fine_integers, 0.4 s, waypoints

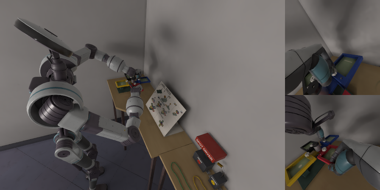R 592 364 93, -24 70 -67, 94 33 0, 1, tips 23 42 152, 26 70 155, 9 56 78. L 721 543 115, 26 22 -94, -54 -77 -33, 0, tips 30 -54 100, 26 -61 154, 8 -54 93. Base. Camera 200 -827 1019, 30 72 -62, 93 -36 3
59235,36429,9342,-13836,-19459,-6155,84,2330,4197,15236,2607,7046,15492,875,5596,7837,72109,54323,11462,-26992,8749,-2663,0,2968,-5446,9979,2583,-6139,15419,821,-5429,9304,0,0,0

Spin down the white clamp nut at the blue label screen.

59133,36601,9302,-13781,-19518,-6090,0,2289,7026,14070,2921,4260,14247,874,5541,7905,70956,51564,11471,-27001,8829,-2661,0,2979,-5446,9986,2444,-6360,15465,812,-5477,9285,-27,-5,6
